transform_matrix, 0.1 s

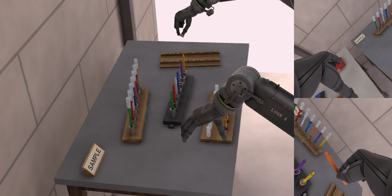R 564 -344 1013, 18 1 -98, 95 27 18, 0, tips 13 32 105, 13 48 106, 6 36 58, -8 35 51, -18 34 46. L 363 437 1117, 0 0 -100, -100 0 0, 81, tips 13 10 103, 18 -89 104, 3 -90 105, -11 -90 102, -24 -88 86. Base. Camera 217 1435 1929, 23 -80 -56, -97 -22 -9
right matrix: -0.270 0.946 0.182 0.564 0.962 0.273 0.006 -0.344 -0.044 0.177 -0.983 1.013; gripper: 0.000; thumb: 0.013 0.032 0.105; index: 0.013 0.048 0.106; middle: 0.006 0.036 0.058; ring: -0.008 0.035 0.051; little: -0.018 0.034 0.046
left matrix: 0.000 -1.000 -0.002 0.363 -1.000 0.000 -0.001 0.437 0.001 0.002 -1.000 1.117; gripper: 0.081; thumb: 0.013 0.010 0.103; index: 0.018 -0.089 0.104; middle: 0.003 -0.090 0.105; ring: -0.011 -0.090 0.102; little: -0.024 -0.088 0.086
base: 0.000 0.000 0.000

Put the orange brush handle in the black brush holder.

right matrix: -0.161 0.951 0.264 0.557 0.982 0.128 0.139 -0.296 0.099 0.281 -0.955 1.026; thumb: 0.013 0.037 0.103; index: 0.014 0.044 0.105
left matrix: 0.000 -1.000 -0.001 0.363 -1.000 0.000 -0.001 0.436 0.001 0.001 -1.000 1.117
